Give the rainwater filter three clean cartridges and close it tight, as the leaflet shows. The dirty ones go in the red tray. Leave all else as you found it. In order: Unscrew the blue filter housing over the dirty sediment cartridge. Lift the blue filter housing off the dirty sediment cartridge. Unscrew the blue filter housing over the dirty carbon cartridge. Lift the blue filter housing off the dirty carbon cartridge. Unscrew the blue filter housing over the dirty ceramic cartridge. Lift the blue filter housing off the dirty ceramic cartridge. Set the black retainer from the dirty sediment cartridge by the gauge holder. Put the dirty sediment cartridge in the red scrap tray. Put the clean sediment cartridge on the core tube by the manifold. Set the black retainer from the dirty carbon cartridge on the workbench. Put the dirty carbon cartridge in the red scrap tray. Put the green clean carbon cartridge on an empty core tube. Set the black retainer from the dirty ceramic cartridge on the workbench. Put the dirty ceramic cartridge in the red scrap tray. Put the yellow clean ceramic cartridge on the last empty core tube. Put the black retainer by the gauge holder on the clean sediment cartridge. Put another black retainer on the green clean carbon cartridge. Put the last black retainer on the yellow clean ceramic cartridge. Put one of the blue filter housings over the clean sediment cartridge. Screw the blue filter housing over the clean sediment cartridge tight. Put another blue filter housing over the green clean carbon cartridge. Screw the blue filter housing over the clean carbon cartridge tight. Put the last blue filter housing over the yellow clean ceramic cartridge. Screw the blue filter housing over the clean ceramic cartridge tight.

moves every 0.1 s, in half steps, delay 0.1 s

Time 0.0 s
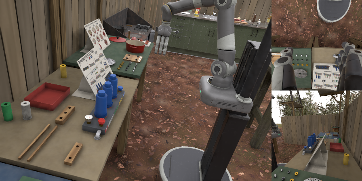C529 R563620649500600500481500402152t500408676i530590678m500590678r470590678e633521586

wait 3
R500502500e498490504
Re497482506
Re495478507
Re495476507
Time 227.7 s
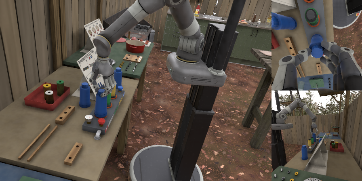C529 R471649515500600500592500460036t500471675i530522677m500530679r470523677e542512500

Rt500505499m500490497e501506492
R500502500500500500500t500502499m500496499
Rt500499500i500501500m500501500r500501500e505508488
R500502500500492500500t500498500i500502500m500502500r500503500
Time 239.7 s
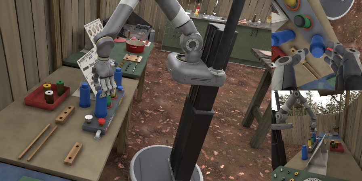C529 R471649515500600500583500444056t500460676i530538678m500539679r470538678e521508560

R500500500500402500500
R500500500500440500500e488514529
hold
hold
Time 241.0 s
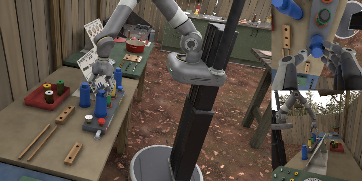C529 R471649514500600500600500498037t500470676i530526678m500531679r470524678e519510565

Rt500512495i500498498m500491497r500498498
Rt500516494i500494498m500488497r500494498
R500500500500524500500
R502500502500568500500t500516495i500494499m500485497r500495499
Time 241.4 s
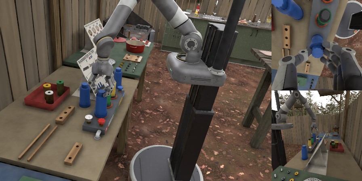C529 R471649514500600500600500490036t500473674i530523676m500532678r470521676e519510565

R502500502500598500500
R502498502500606500500r500497500
R504498500500608500500i500498500m500483496
R504500500500606500500t500515495i500498500m500482496r500498500
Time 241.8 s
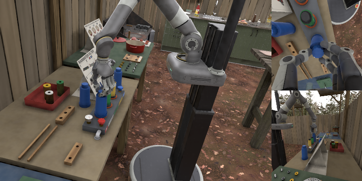C529 R471649515500600500570500429035t500474674i530519675m500532678r470518675e521507558

R502500498500606502500
R502500498502608500500
R502500498502606500500
R502500498500606500500
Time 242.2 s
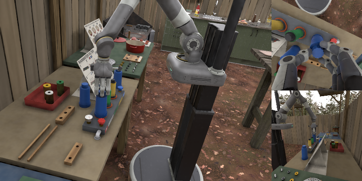C529 R471649515501600500494500400035t500474675i530518675m500532678r470517675e524505551

R500500498500606502500
R500500498502606500500
R498500496502606500500
R498500498500606500500
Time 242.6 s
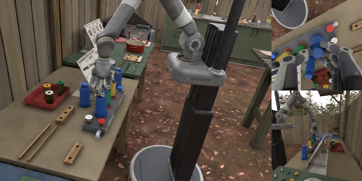C529 R472650515500600500423500437035t500474675i530517675m500532679r470517675e527503542

R498500498500606500500
R498500498502606500500
R496500498502608500500
R496500500500606500500
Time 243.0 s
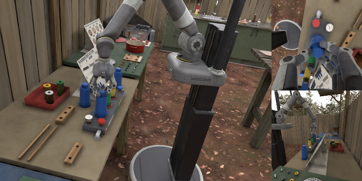C529 R472650514500600500401500515035t500473675i530517675m500532679r470517675e530503534

R496500500500606500500
R496500502500606500500
R496500502500606500500t500516495i500499500m500481495r500499500
R498500502500608500500
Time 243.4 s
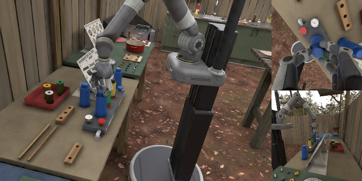C529 R472650513500600500444500583035t500473675i530517675m500532679r470517675e533503525

R498500504500608498500
R498500504500606498500
R498500504500606500500
R500500504500606500500
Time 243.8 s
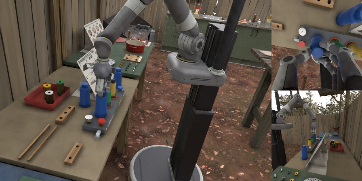C529 R471650513500600500534500594035t500473675i530517675m500532679r470516675e536506516

R500500504500606500500
R500500504500606500500
R502500504500606500500
R502500504500606500500
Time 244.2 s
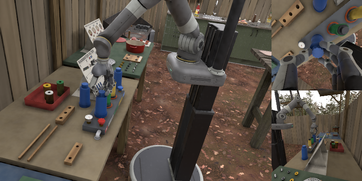C529 R470650514500600500588501547035t500473675i530517675m500532679r470516675e539510505

R502500504500606500500e516524458
R503500506502608498500e518532448
R505500508500584498500e519538444
R505502508500540500500
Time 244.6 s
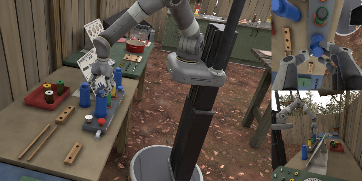C529 R470650514500600500596500470035t500474675i530516675m500532679r470516675e543516494

hold
hold
Rt500512496m500485496e503506492
R504502504502502500500t500504499m500495499
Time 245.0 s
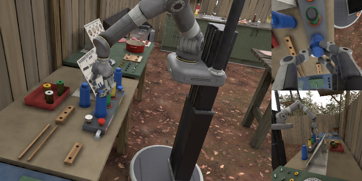C529 R470650514500600499592500461035t500474675i530516675m500532679r470516675e544518493

Rt500499500i500501500m500501500r500501500e505510486
R504496504t500498500i500502500m500502500r500502500e509510483
R504468504t500497500i500504500m500503500r500504500e523504482
R502440504500492500500t500496500i500505500m500504500r500505500e536498481
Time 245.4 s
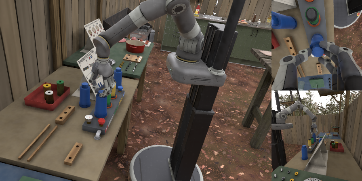C529 R471648514500600500592500460040t500471676i530517675m500534679r470517675e547519489

R499434506500464500500t500488500i500517502m500510500r500518502e526482500
R493442511500434498500t500486500i500520502m500510499r500521502e507460532
R480456524500412498500i500518502m500505499r500518502
R471468539500402500500m500500499r500511501
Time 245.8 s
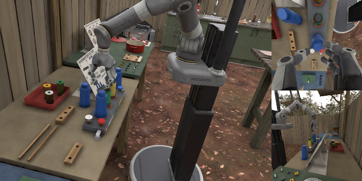C529 R469635516500600500600500495059t500461676i530534677m500543679r470534677e549512495

R464480543500398500500i500505501
R462490546500396500500
R462494547500396500500
R462494549500396500500i500501500
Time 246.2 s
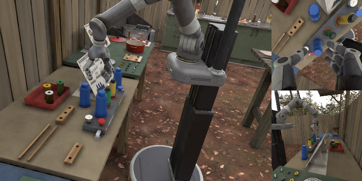C529 R462631526500600500573500569062t500456676i530541678m500542678r470541678e540506510

R462494547500398500500
R464494545500402500500
R464494545498402500500
R464496545498402500500
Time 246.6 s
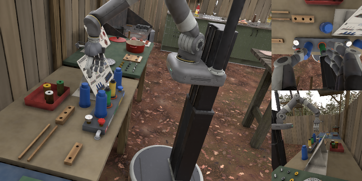C529 R453630537501600500502500600062t500456676i530542678m500542678r470541678e532504524

R464498545500402502500
R466500545500402502500
R468510543500400500500
R469526539500400500500
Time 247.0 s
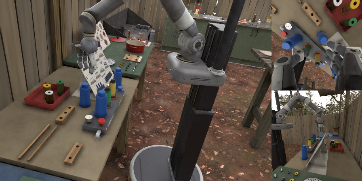C529 R445630547500600500431500573062t500456676i530542678m500542678r470541678e525506536

R476546528500408500500
R489566515498430500500
R496574504498456502500
R498570502500482502500
